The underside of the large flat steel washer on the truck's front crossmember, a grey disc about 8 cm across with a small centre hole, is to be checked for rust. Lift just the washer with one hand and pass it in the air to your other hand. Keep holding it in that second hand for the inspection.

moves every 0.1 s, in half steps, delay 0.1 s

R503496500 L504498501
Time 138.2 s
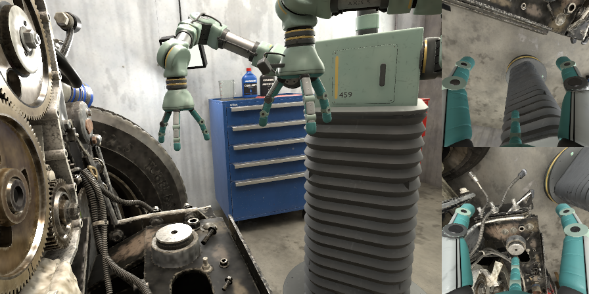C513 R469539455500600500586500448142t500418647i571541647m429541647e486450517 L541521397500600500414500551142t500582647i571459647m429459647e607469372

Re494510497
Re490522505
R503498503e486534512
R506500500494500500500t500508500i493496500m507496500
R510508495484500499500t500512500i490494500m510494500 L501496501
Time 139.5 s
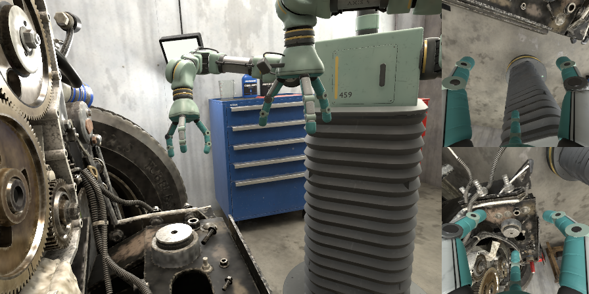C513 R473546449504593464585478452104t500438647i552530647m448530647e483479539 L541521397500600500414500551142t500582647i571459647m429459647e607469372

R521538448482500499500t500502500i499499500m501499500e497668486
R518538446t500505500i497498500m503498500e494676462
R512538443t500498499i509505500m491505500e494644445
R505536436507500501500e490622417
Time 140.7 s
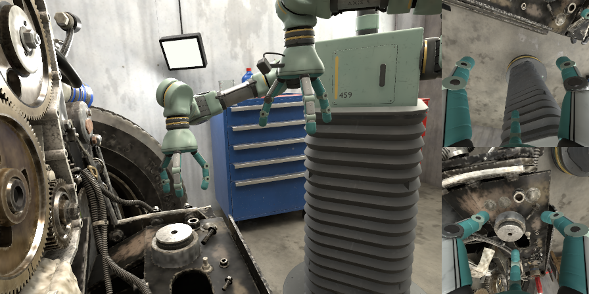C513 R472564415503599484585489449098t500442646i549528647m451528647e478519489 L541521397500600500414500551142t500582647i571459647m429459647e607469372

R487532400527500506500
R490532417517500505500
R495524438e528490414
R499518458e522496441
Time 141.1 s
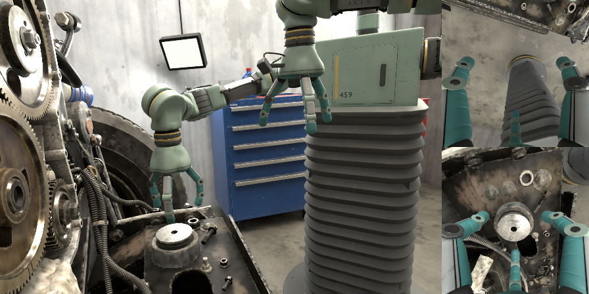C513 R469569402501600499586499449098t500442646i549528647m451528647e481514472 L541521397500600500414500551142t500582647i571459647m429459647e606469372

R501510476e513496466
R501506490
R503502497
hold
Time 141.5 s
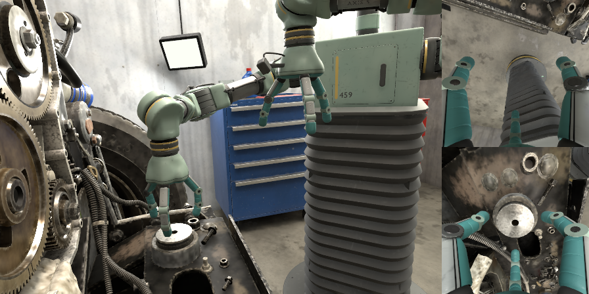C513 R469572396500600500586500449098t500442646i549528647m451528647e483513465 L541521397500600500414500551142t500582647i571459647m429459647e606469372

hold
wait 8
R506494503
R506492503
hold
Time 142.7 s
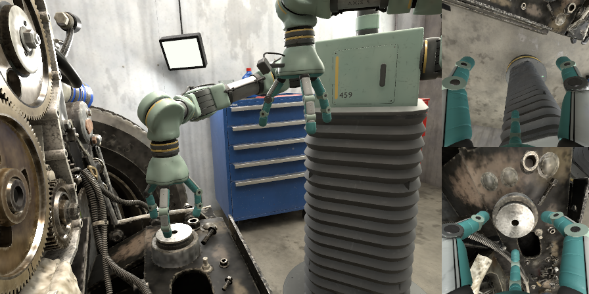C513 R469572396500600500586500449098t500442646i549528647m451528647e483513466 L541521397500600500414500551142t500582647i571459647m429459647e606469372

hold
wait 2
R503510500 Lt500493500i494503500m506503500
R501524501 Lt500488500i489506500m511506500
R501536501 Lt500489500i490506500m510506500
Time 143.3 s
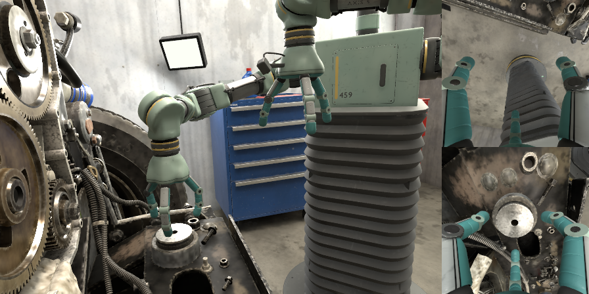C513 R469572396500600500586500449098t500442646i549528647m451528647e483513466 L541521397500600500414500551142t500581647i570460647m430460647e606469372

R501538501 Lt500491500i491506500m509506500
R501532501 Lt500494500i491506500m509506500
R503526503t500506500i497498500m503498500 Lt500495500i490506500m510506500
R501514501t500514500i490494500m510494500 Lt500495500i490505500m510505500
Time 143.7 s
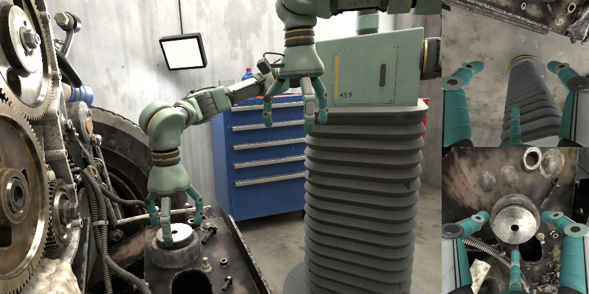C513 R469578396500600500586500448098t500442646i549528647m451528647e484516465 L541521397500600500414500551116t500567647i557467647m443467647e606469372

R503508503 Lt500493500i490505500m510505500
Rt500501500i497499500m503499500 Lt500492500i490505500m510505500
Rt500505499i492495499m508495499 Lt500492500i490506500m510506500
R503498500t500512498i484491497m516491497 Lt500492500i496502500m504502500
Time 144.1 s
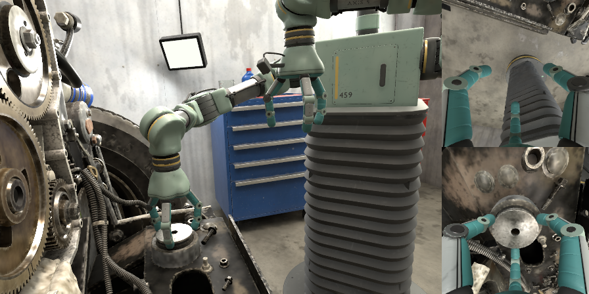C513 R469580396500600500586500448079t500453647i542524647m459524647e485517465 L541521397500600500414500551093t500559647i545474647m455474647e606469372

Rt500517497i478487495m521488495 Lt500492500i496503500m504503500
Ri480488495 Lt500491500i497502500m503502500
Lt500491500
R503490500m518490496 Lt500497500i492504499m508504499
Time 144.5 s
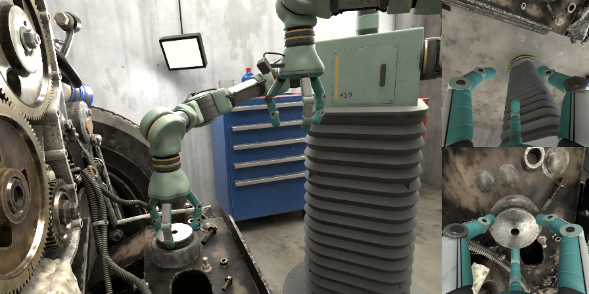C513 R469580396500600500586500448075t500454646i540523646m461522646e485517465 L541521397500600500414500551077t500549647i539477647m461477647e606469372

R503480503t500514498i482489496m517490496 Lt500497500i499501500m501501500
R504464501m517491496
R503450503
R504442501t500513498i483489496m516491497
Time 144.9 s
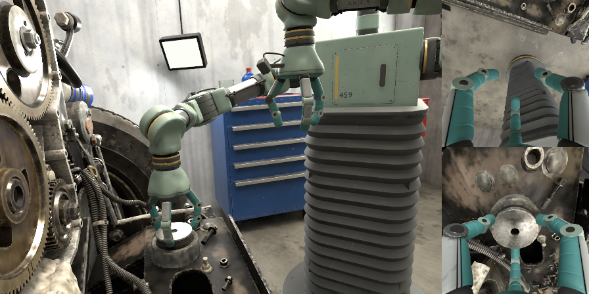C513 R469579396500600500586500449075t500454646i540523646m461522646e484517465 L541521397500600500414500551069t500544647i536479647m464479647e606469372

R501440501
R501456501
hold
R504488501
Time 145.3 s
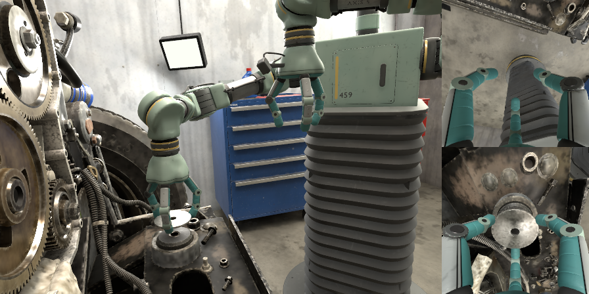C513 R469571396500600500586500449076t500454646i540523646m461523646e483512466 L541521397500600500414500551070t500544647i537479647m463479647e606469372

hold
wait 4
L504496501
L507496501
hold
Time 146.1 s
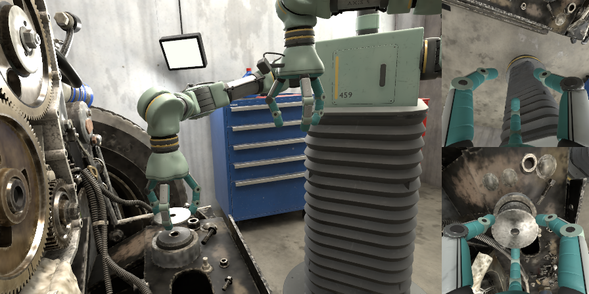C513 R469570396500600500586500449076t500454646i540523646m461523646e483511466 L541521397500600500414500551070t500544647i537479647m463479647e606469372

hold
L504496501
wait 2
R501480501491502495500 L487500493503504508500t500492500i493504500m507504500
R503464503484504488500 L466502484508506518500t500487500i489506500m511506500
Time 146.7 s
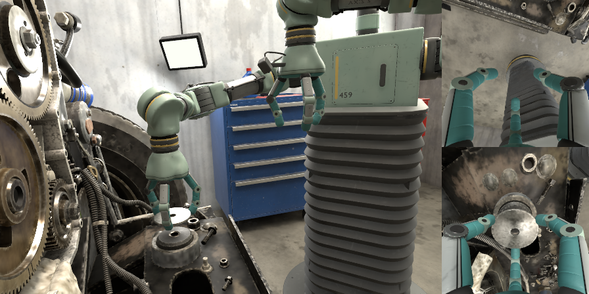C513 R469570396500600500586500449076t500454646i540523646m461523646e483511466 L541521397500600500414500551070t500544647i537479647m463479647e607469372

R506444503474506478500 L441508472512510531500t500487500i489506500m511506500
R510432504466506471500 L422510463517514540500t500487500i489506500m511506500
R516426501462506467500 L414514458519516545500t500490500i492505500m508505500
R523424499459506465500 L408516455520516549500t500494498i493504498m507504498
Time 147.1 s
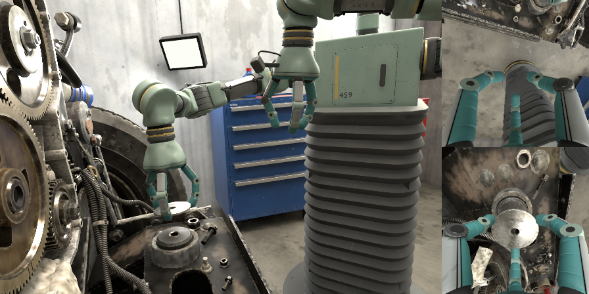C513 R470563396511599487583484447076t500454646i540523646m461523646e480512473 L532522393485599507418484556040t500528647i524486647m475486647e607477370

R531428496459506465500 L407518459520516549500t500496499i497502499m503502499
R541432494459506465500 L405522461520516549500t500496498i495503498m505503498
R548440493459508465500 L404524465520516549500t500490497i489506495m511506495
R555446491459508465500 L406528469520516549500t500500501i499500500m501500500
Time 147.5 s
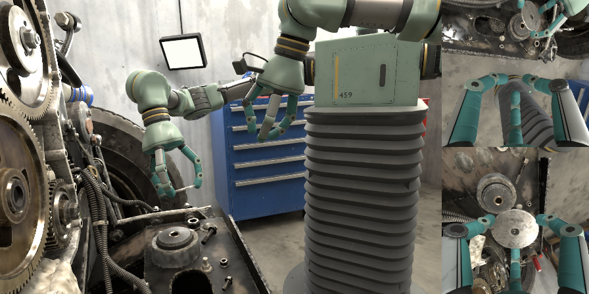C513 R474553395526591468577461450076t500453646i540523646m461522646e479514480 L518525388465592518429461559029t500522646i520489646m480489646e607486369

R556456490462506465500 L413532476517514546500t500496499i494503498m506503498
R553464490466506469500 L424534484516514542500t500504502i504498503m496498503
R544472491474504475500 L443532493512510534500t500497499i497502499m503502499
R532480495481504482500 L462526500509508525500t500503501i504498502m496498502
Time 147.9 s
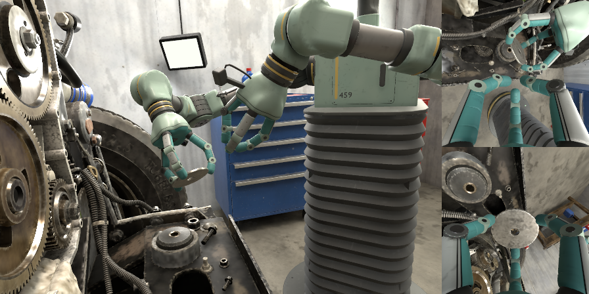C513 R482546392540577450566438458076t500453646i540523646m461522646e480521486 L503529384447579531446440559018t500518645i514492644m486492644e604498371

R521486498488502489500 L480516504t500502501
L492506503
Li502499501m498499501
hold
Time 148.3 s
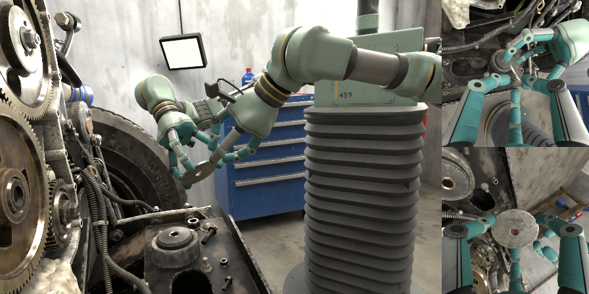C513 R486544391545569443560430462076t500453646i540523646m461522646e481525489 L498533384440572536454433558024t500520646i517490646m483490646e602504373

hold
hold
hold
R504498501
R506498500
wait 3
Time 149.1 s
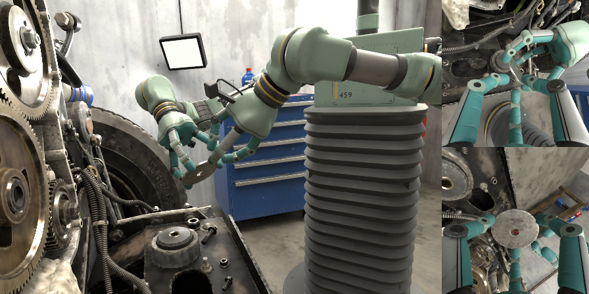C513 R486544391545569443560429463076t500453646i540523646m461522646e481525489 L497533384440571536455432558025t500521646i518490646m482490646e602504373

L493508507
L485520513501500501500
Ri483488496m515490496 L477532519
L474534519t500496500i497502500m503502500
L479528516t500495500i496502500m504502500
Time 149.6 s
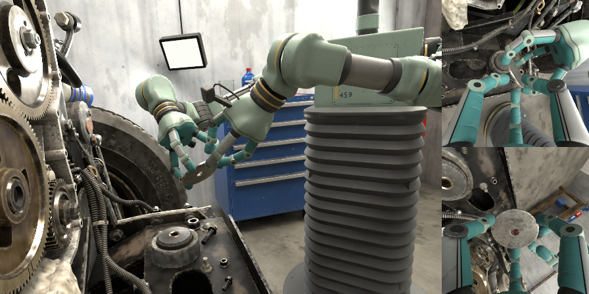C513 R486544391545569443560429463076t500453646i540523646m461522646e481525489 L495535385440571537455432558025t500521646i518490646m482490646e600505375

L486518512
Rt500515497i482489495m516490496 L495508506t500495500i496502500m504502500
L499502504t500495500i496502500m504502500
Li496502500m504502500
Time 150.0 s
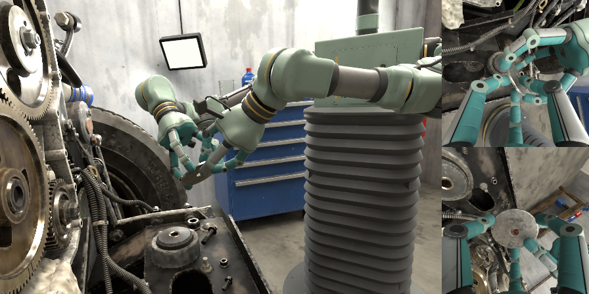C513 R486544391545569443560429463075t500453646i540522646m461522646e481525489 L492540387440571537455432558016t500515646i514492646m486492646e597507378

Lt500495500i496502500m504502500
Rt500517497i481489496m517490496 Lt500495500i496503500m504503500
Lt500501500i496503500m504503500
Li495503500m499500500
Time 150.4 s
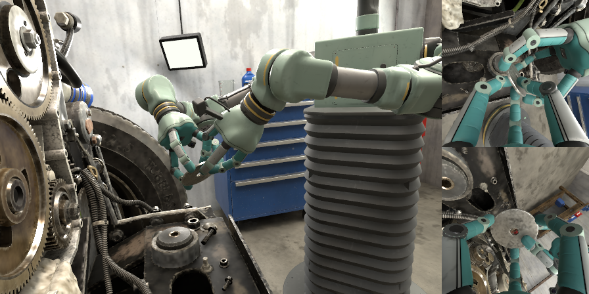C513 R486544391545569443560430463075t500452646i540522646m461521646e481525489 L491540387440571537455432558007t500511647i510493647m490493647e596507378

Ri482488496 Lt500494497i495504497m505504497
Lt500486494i490507492m511507492
Lt500481490i484511487m518512487
Lt500482490i484512487m517512487
Li485512488m515512488
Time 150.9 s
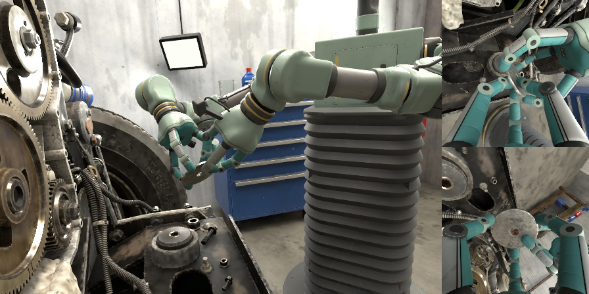C513 R486544391545569443560429463075t500453646i540522646m461521646e481525489 L491540387440571537455432558000t500509646i506495645m494495645e596507378

Lm515512489
Li486512489
hold
hold
Li486513489m514513489
L507496501
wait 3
Rt500512498i486491497m512492498 Li487514489m513514490
R500496503t500504500i495497500m504497500
R499494504t500499500i501500500m499500500
R497490506t500498500i502501500m498501500
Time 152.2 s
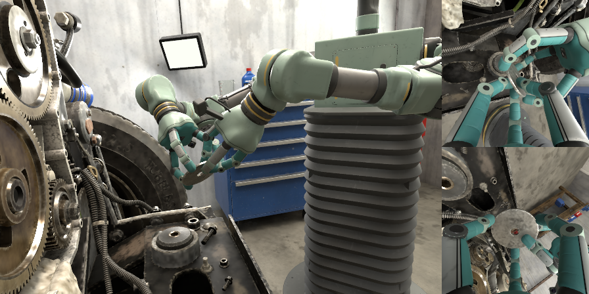C513 R486544391545569443560429463076t500453646i541522646m461522646e481525489 L492540387440571537455432558000t500510646i506495645m494495645e597507378

R493482513t500497500i502501500m497501500
R488472522t500495500i503502500m497502500 L504494501
R480460533t500491500i507505500m491506500 Li484511487m516511487
R473448541t500493500
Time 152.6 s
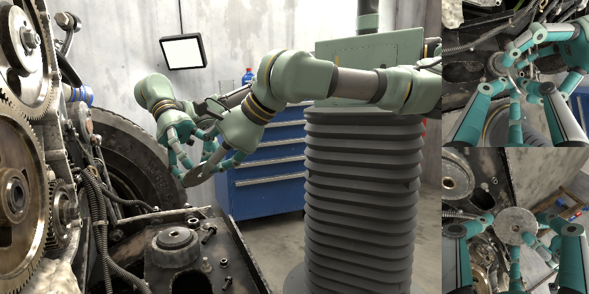C513 R485542393545569443560430462082t500450646i543524647m458523647e480524490 L492540387440571537455432558000t500510647i506495645m494495645e597507378

R468440546
R465438549 Li484511488m516511488
R469444545
R474452539
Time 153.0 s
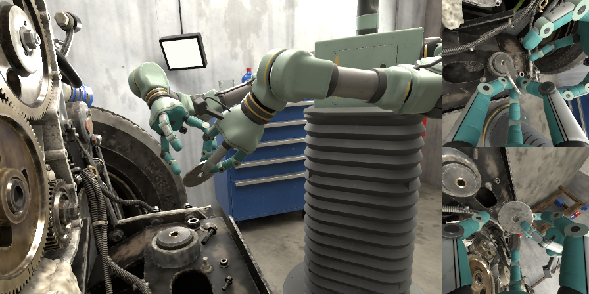C513 R479533400545569443560429463098t500443646i549528647m451528647e478518495 L492540387440571537455432558000t500509646i506495645m495495645e597507378

R481464529
R489474520
R495482511
R499490507
